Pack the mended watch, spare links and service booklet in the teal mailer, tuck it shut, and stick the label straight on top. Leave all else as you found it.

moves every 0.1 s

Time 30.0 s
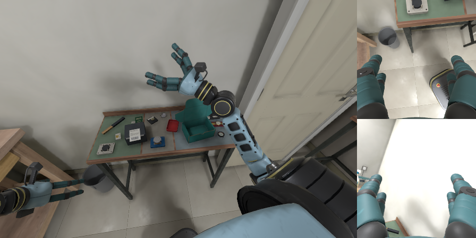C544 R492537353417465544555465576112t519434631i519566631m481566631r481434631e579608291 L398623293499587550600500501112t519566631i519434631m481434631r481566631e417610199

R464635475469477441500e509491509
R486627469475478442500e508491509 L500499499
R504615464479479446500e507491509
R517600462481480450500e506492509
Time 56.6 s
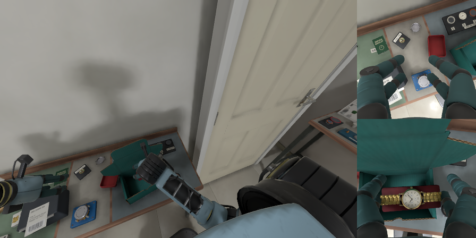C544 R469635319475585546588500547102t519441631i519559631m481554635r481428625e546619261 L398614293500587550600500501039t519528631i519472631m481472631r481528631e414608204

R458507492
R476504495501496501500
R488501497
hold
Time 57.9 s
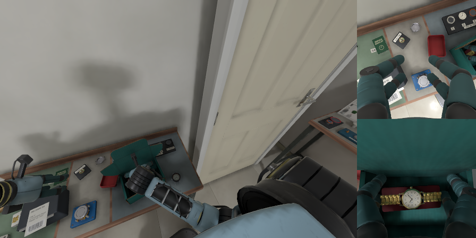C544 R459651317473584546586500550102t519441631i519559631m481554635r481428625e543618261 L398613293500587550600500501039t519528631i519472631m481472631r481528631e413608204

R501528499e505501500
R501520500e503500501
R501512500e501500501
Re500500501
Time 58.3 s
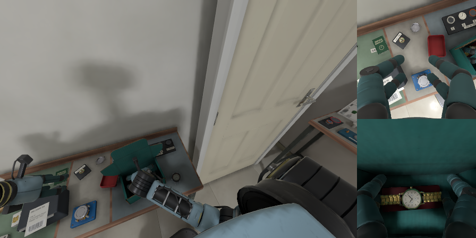C544 R459657317473584547586500550102t519441631i519559631m481554635r481428625e544618261 L398613293500587550600500501039t519528631i519472631m481472631r481528631e413608204

R502503499
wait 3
R502503500499501501500
hold
hold
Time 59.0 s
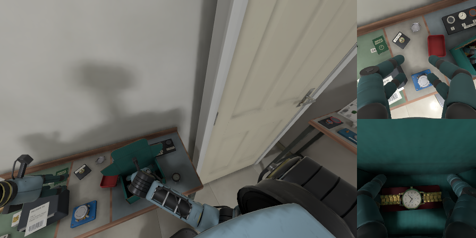C544 R459657317473584547586499550102t519441631i519559631m481554635r481428625e543618262 L398613293500587550600500501039t519528631i519472631m481472631r481528631e413608204

hold
R501500500500500500500
hold
hold
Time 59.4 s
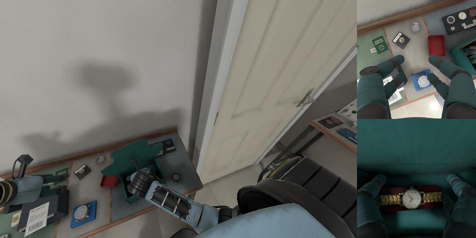C544 R459657317474584547587498550102t519441631i519559631m481554635r481428625e543618262 L398613293500587550600500501039t519528631i519472631m481472631r481528631e413608204

hold
hold
Rm500502501r500499499
Rr500498500
Rm500501501r500497500
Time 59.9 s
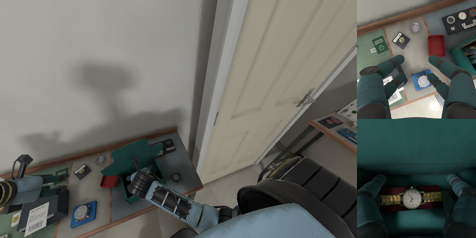C544 R459657317474584547587498550102t519441631i519559631m481556635r481428625e543618261 L398613293500587550600500501039t519528631i519472631m481472631r481528631e413608204

Rm500503500r500498501
Rm500506499r500497500
Rm500510497
Rm500515494r500499499
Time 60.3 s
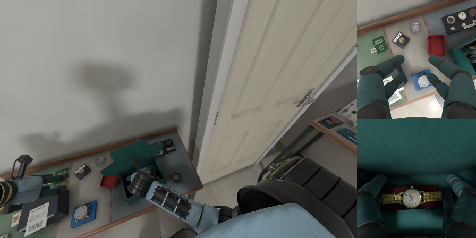C544 R459657317474584547587499550102t519441631i519559631m481560635r481426626e543618261 L398613293500587550600500501039t519528631i519472631m481472631r481528631e413608204

Rm500517492r500500498
Rm500506497r500501499
Rm500499500r500501501
Rm500501499r500500502
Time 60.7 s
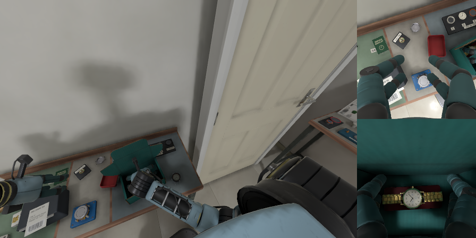C544 R459657317474584547587499550102t519441631i519559631m481571630r481427625e543618261 L398613293500587550600500501039t519528631i519472631m481472631r481528631e413608204

Rm500497501
Rr500500501
hold
R501498500t500507500i500494500m500491500r500504503 L500499499500499500500t500506500i500495500m500495500r500505500
R502491500t500513500i500488500m500486500r500511504 L496500497500494500500t500509500i500491500m500491500r500508500
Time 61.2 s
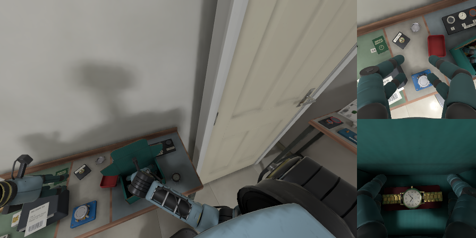C544 R459657317474584547587499550099t519443631i519558631m481567631r481428627e543618261 L398613293500587550600500501041t519529631i519471631m481471631r481529631e413608204

R502480500t500513500r500511504 L489501495500488500500r500508500
R502463499t500512500i500489500m500490499r500511502 L478503491500478500500
R503448500t500512500i500489500m500489500r500514501 L469504488500469500500
R512438502500497500500t500512500i500488500m500489500r500513500e495499505 L462505485500463500500
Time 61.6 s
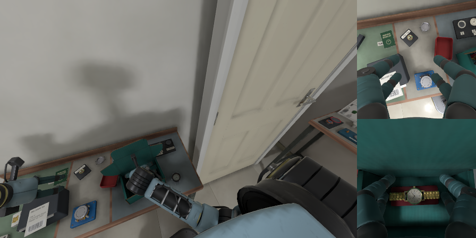C544 R459648317473584547586499550070t519459631i519545631m481552631r481441631e542618261 L391614291491587549598499520056t519536631i519464631m481464631r481536631e415609203

R525436505500494500500t500512500i500489500m500488500r500512500e503501509 L459505484500459501500
R546444509499489500500t500505500i500488500m500489500r500511500e522503511 L459507484500458501500
R564455515499485499500t500505500i500490500m500489500r500512500e538504511 L460508485500458501500
R574464525499481499500t500503500i500495500m500488500r500512500e545502516 L460510485500458501500
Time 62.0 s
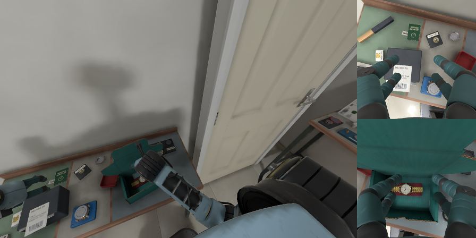C544 R470630320469584544581500558047t519469631i519532631m481539631r481455631e547619263 L378617286471587540580499560057t519536631i519463631m481463631r481536631e417610204

R574469536499479499500t500503500i500496500m500489500r500512500e543500524 L461513486499458501500
R566471550499478499500m500495500r500512500e531497537 L461516486499457500500
R556473562499478498500i500499500r500507500e519493548 L461519486499457500500
R545475568499479499500t500507499i500490498m500491498r500507499e509490555 L461521487500457501500
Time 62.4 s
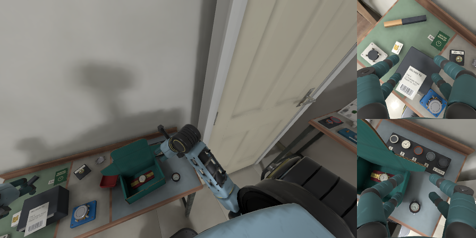C544 R490621333461585534566500575041t519471631i519529631m481531631r481468631e558618273 L364621282457587523546499589057t519536631i519463631m481463631r481536631e417610209

R537477566499482499500t500501500i500499500m500497500r500504500 L462523487500458501500
R528481554499486500500t500499500 L464525487500458501500
R520485539500490500500 L464526487499458501500
R512491522m500501500 L464527487499458501500
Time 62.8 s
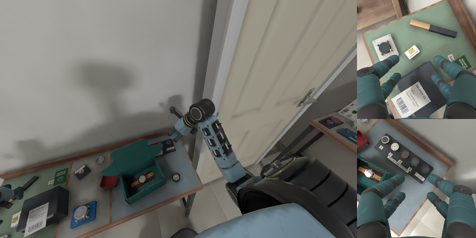C545 R500615351456586525551502586038t519473631i519527631m481527631r481471631e559615287 L352629277451587501502499600057t519536631i519463631m481463631r481536631e418610216

Ri500501500 L464528487499458501500
R502498503 L464530487500458501500e493482541
L466532488500460501500e495478545
L475532492500470501500e496480538
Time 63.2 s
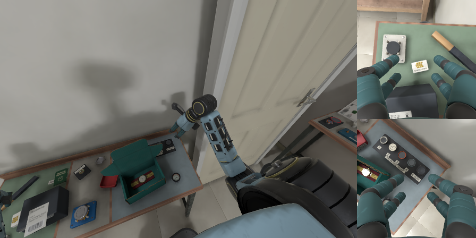C544 R501614354455586524549501587040t519472631i519528631m481528631r481472631e559614290 L340639272456587479457500590057t519536631i519463631m481463631r481536631e416605228

L486528496500481501500
L494519498
L499510498
hold
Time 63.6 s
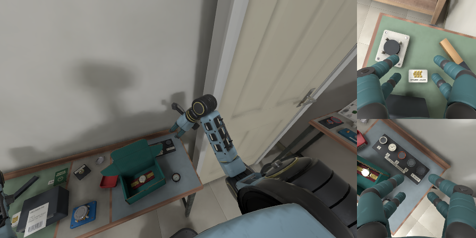C545 R502614354455586525550501587040t519472631i519528631m481528631r481472631e559614290 L337646271459587472443500582057t519536631i519463631m481463631r481536631e415601234

R501499499
L501500499500500500500
hold
L500500500
L499506500
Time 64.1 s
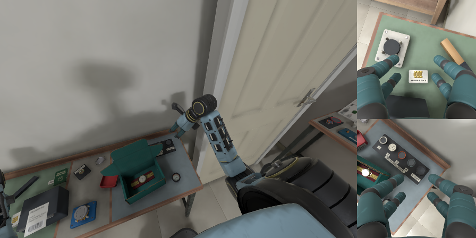C545 R502614354455586525550501587040t519472631i519528631m481528631r481472631e559614290 L337646271459587472443500582057t519536631i519463631m481463631r481536631e415601234

L498513501
L498522501
L499527502
L500525501
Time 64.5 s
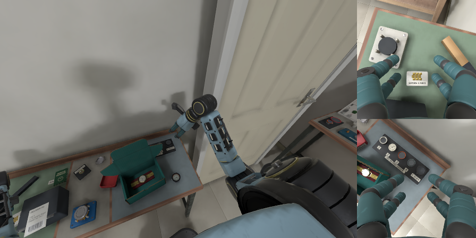C544 R502614354455586525550501587040t519472631i519528631m481528631r481472631e559614290 L336652272460587471443500582057t519536631i519463631m481463631r481536631e414600235

L501520500
L501512499
hold
hold
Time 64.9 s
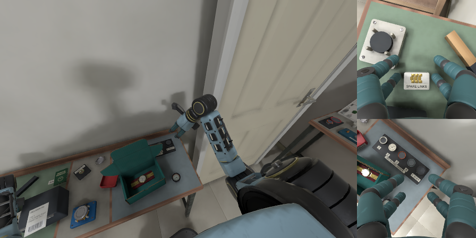C544 R502614354455586525550501587040t519472631i519528631m481528631r481472631e559614290 L336657272459587472443500582057t519536631i519463631m481463631r481536631e414599236

L501500499500500499500
hold
hold
hold
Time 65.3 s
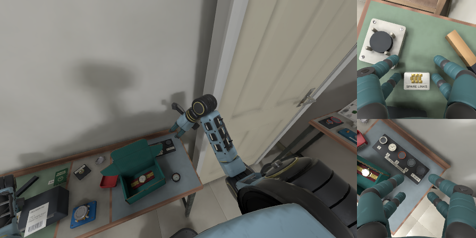C544 R501614354455586525550501587040t519472631i519528631m481528631r481472631e559614290 L336658272460587472443500582057t519536631i519463631m481463631r481537631e414599236

Lm500508500
Lm500511501
Lm500518497
Lm500513498r500489500
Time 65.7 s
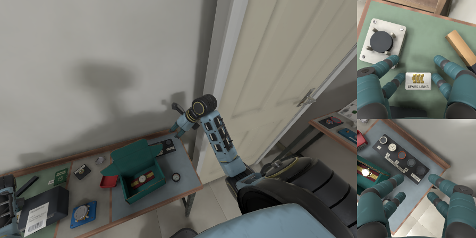C544 R501614354455586525550501587040t519472631i519528631m481528631r481472631e559614290 L336658272460587472443501582057t519536631i519463631m481475631r481537631e414599236

Lm500496500r500490502
Lm500508501r500482498
Lm500511501r500483497
Lm500515500r500488497
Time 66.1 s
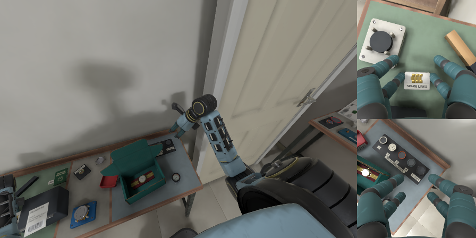C544 R501614354455586525550501587040t519472631i519528631m481528631r481472631e559614290 L336657272460587472443500582057t519536631i519463631m481472633r481531632e414599236

hold
L500501499m500514498
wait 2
Lm500514497
hold
L500500499
L500492499
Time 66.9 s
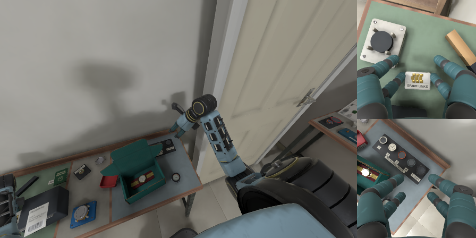C544 R501614354455586525550501587040t519472631i519528631m481528631r481472631e559614290 L336657272461587471443501582057t519536631i519463631m481473634r481532632e413599236

L500482499
L500464499
L504449499500501501500
L517441502500506500500
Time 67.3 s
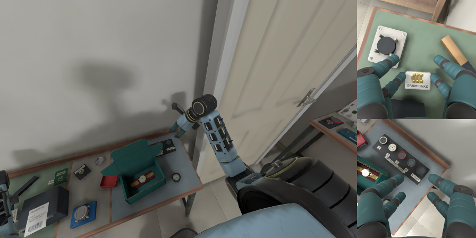C545 R502614354456586525550501587040t519472631i519528631m481528631r481472631e559614290 L336649272460587472443500582057t519536631i519463631m481473634r481533632e415600235

L534443505500512500500e528517501
L555455508500519499500e551524505
L571469508499524498500e563528502
L582482508498527498500e565528492
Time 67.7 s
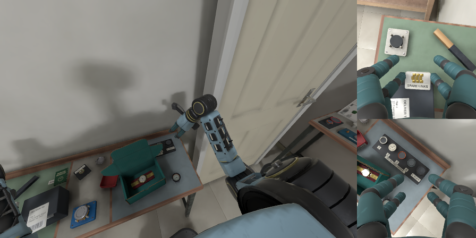C544 R502614354456586524550501587040t519472631i519528631m481528631r481472631e559614290 L349633275456588480458500591057t519536631i519463631m481473634r481533632e427607235

L586490509498529498500e560525481
L588494510499530498500e556521475
L589496511499530497500e551517472
L589497512499530497500e546513471
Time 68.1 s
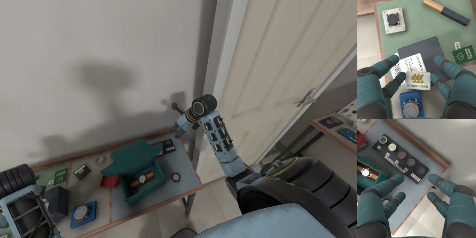C544 R501614354455586524550501587040t519472631i519528631m481528631r481472631e559614290 L376630279453588493489501599057t519536631i519463631m481473634r481533632e445615228

L589497513499531497500e537510469
L589497514499531497500e531507469
L589498515499532496500e523505470
L588499517499532496500e518503475
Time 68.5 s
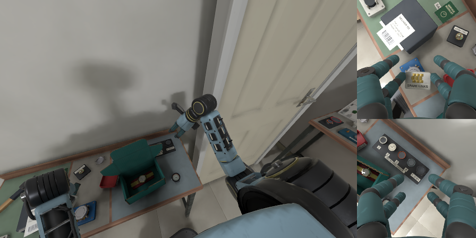C544 R501614354455586524550501587040t519472631i519528631m481528631r481472631e559614290 L403629283455589508522502598057t519536631i519463631m481473634r481533632e456617218

L587501520499532496500e516501481
L585503524500532496500e511500489
L584505529500533497500e507500496
L580508535500533497500e499500506
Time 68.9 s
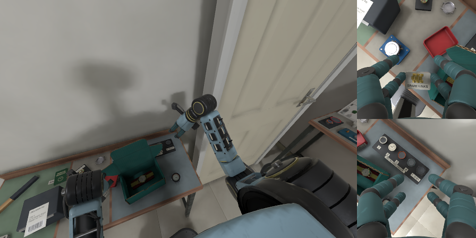C544 R501614354455586524550501587040t519472631i519528631m481528631r481472631e559614290 L426630290461590520550502587057t519536631i519463631m481473634r481533632e460618213

L576511540499532497500e493498516
L569513543499530497500e487497524
L561513542500528497500e485495528
L548512535500522497500e484495526
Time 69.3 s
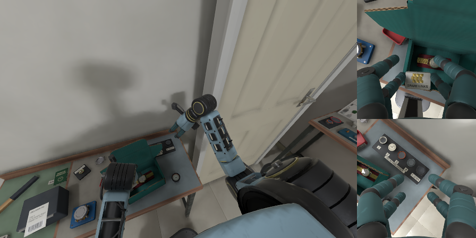C544 R501614354455586525550501587040t519472631i519528631m481528631r481472631e559614290 L452633304473591531578502563057t519536631i519463631m481473634r481533632e457617219

L535509526501517497500e484496522
L521505515e488497515
hold
hold
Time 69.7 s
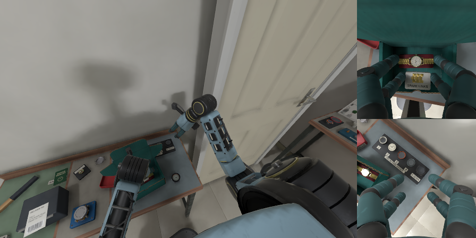C545 R501614354455586525550501587040t519472631i519528631m481528631r481472631e559614290 L461635311479591535586500551057t519536631i519463631m481473634r481533632e453616225

L501500499500501500500
L500500499
hold
L499501499500500499500
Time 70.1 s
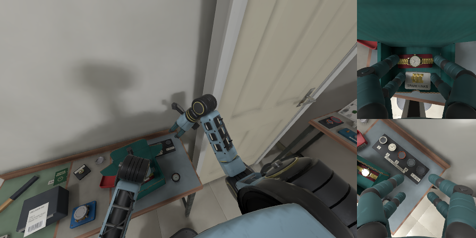C544 R501614354455586524550501587040t519472631i519528631m481528631r481472631e559614290 L462636312479591535586500550057t519536631i519463631m481473634r481533632e453616225

L500506497498500498500
L500514496495500497500
L501526495494501497500
L501537496495501497500
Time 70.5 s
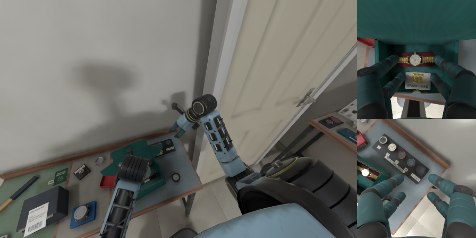C544 R501614354455586524550501587040t519472631i519528631m481528631r481472631e559614290 L462639311482593531586500550057t519536631i519463631m481473634r481533632e453616225

L501542496
L500541497498500499500
L500534497
L500526498
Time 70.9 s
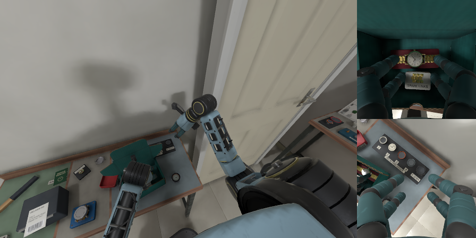C544 R501614354455586524550501587040t519472631i519528631m481528631r481472631e559614290 L462652310483594528587500550057t519536631i519463631m481473634r481533632e454617222

L500518498e496501497
L500512497
L500507497
hold
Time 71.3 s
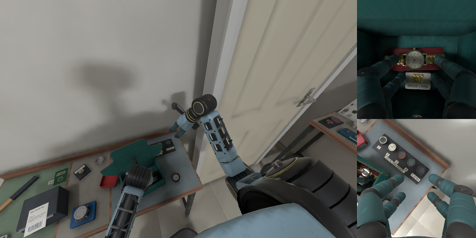C544 R501614354455586524550501587040t519472631i519528631m481528631r481472631e559614290 L462657310483594528587500550057t519536631i519463631m481474634r481533632e453617221

hold
L500502499
L500502499
hold
